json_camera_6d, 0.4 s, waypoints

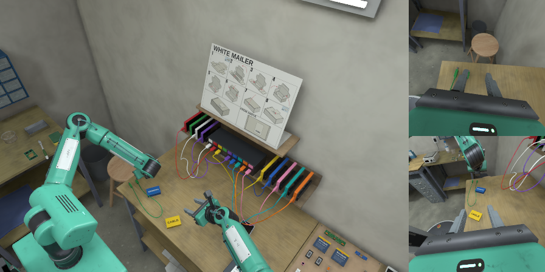R -52 292 1176, -64 -4 77, 66 -55 51, 51. L -336 183 1485, -44 16 88, 76 -46 46, 42. Base. Camera 1256, -1 -72 -69
{"right": {"position": [-0.052, 0.292, 1.176], "rotation": [-0.402, -0.835, -0.376, 0.659, -0.548, 0.515], "gripper": 0.051}, "left": {"position": [-0.336, 0.183, 1.485], "rotation": [-0.482, -0.873, -0.080, 0.758, -0.461, 0.462], "gripper": 0.042}, "base": [0.000, 0.000, 0.000]}

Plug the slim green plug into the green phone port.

{"right": {"position": [-0.054, 0.297, 1.174], "rotation": [-0.354, -0.856, -0.376, 0.683, -0.512, 0.521], "gripper": 0.051}, "left": {"position": [-0.361, 0.212, 1.517], "rotation": [-0.344, -0.912, -0.222, 0.810, -0.408, 0.421], "gripper": 0.042}, "base": [0.000, 0.000, 0.000]}
